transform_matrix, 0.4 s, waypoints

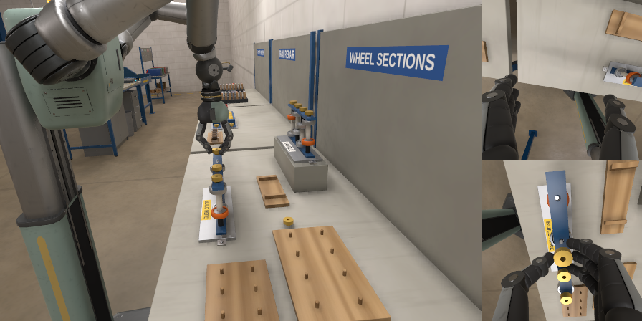R 398 -30 204, 1 0 -100, 99 -10 0, 24, tips 0 -19 145, 23 16 146, 0 22 147, -23 15 146. L 425 331 301, 0 0 -100, 0 -100 0, 126, tips 0 76 145, 23 -74 147, 0 -74 147, -23 -74 147. Base. Camera 332 -915 488, 15 93 -35, 98 -17 -5
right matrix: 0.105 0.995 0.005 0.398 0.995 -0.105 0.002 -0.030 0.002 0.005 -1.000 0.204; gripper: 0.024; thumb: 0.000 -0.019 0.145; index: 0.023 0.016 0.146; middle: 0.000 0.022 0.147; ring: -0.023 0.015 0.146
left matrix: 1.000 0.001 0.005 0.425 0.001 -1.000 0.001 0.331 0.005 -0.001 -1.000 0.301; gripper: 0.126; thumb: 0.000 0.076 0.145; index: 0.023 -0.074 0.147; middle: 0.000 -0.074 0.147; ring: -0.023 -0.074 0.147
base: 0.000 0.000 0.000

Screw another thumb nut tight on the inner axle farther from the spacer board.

right matrix: 0.105 0.994 0.014 0.396 0.995 -0.105 -0.005 -0.021 -0.004 0.015 -1.000 0.189; gripper: 0.009; thumb: 0.000 -0.018 0.144; index: 0.023 0.017 0.146; middle: 0.000 0.016 0.145; ring: -0.023 0.016 0.146
left matrix: 1.000 0.001 0.004 0.425 0.001 -1.000 0.002 0.331 0.004 -0.002 -1.000 0.301
